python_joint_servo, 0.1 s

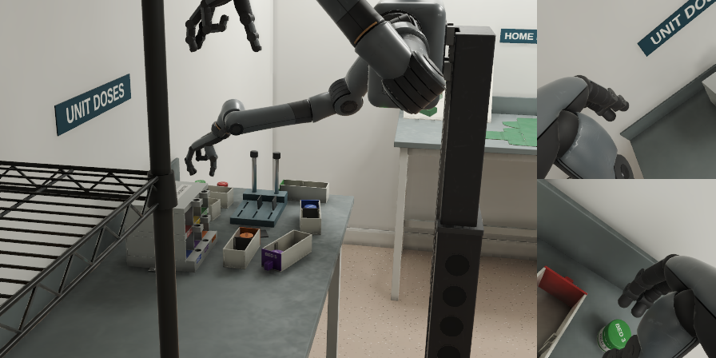R joints 25 22 -23 65 12 -47 31, 672 -279 78, 0 1 -100, 99 -11 0, 48, tips 17 15 124, 26 79 125, 6 79 125, -13 40 67. L joints -25 76 68 122 93 -98 16, 375 487 589, 0 0 -100, -100 0 0, 96, tips 17 13 122, 29 -106 123, 6 -107 125, -13 -40 67. Torso joints 884. Base. Camera 8 1807 771, 20 -93 -31, -98 -21 0
right.servo_j([0.432, 0.388, -0.402, 1.127, 0.217, -0.829, 0.538])
right.gripper.move(0.048)
right.move_thumb(0.017, 0.015, 0.124)
right.move_index(0.026, 0.079, 0.125)
right.move_middle(0.006, 0.079, 0.125)
right.move_ring(-0.013, 0.040, 0.067)
left.servo_j([-0.431, 1.335, 1.192, 2.133, 1.629, -1.705, 0.276])
left.gripper.move(0.096)
left.move_thumb(0.017, 0.013, 0.122)
left.move_index(0.029, -0.106, 0.123)
left.move_middle(0.006, -0.107, 0.125)
left.move_ring(-0.013, -0.040, 0.067)
torso.move(0.884)
base.move(0.000, 0.000, 0.000)

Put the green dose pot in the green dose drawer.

right.servo_j([0.488, 0.367, -0.401, 0.994, 0.184, -0.782, 0.577])
right.move_thumb(0.017, 0.014, 0.124)
right.move_middle(0.006, 0.079, 0.124)
left.servo_j([-0.431, 1.334, 1.194, 2.134, 1.630, -1.706, 0.276])
